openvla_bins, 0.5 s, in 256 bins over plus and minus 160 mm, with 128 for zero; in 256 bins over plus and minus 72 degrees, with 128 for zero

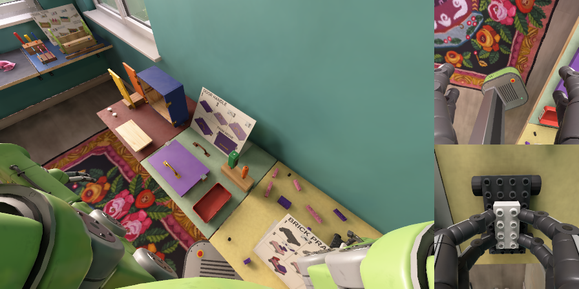R 592 477 764, 0 56 83, 69 -60 41, 24, tips 19 -19 145, 18 21 145, -18 21 145, -18 -20 145. L -531 185 634, 0 57 82, 51 -71 49, 126, tips 18 74 147, 18 -74 147, -18 -74 147, -18 74 147. Base. Camera 955, 0 -57 -82

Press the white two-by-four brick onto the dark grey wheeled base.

126 132 132 128 128 128 19 128 128 128 128 128 128 128 128 128 128 128 128 127 128 128 128 128 128 255 128 128 128 128 128 128 128 128 128 128 128 128 128 128 128
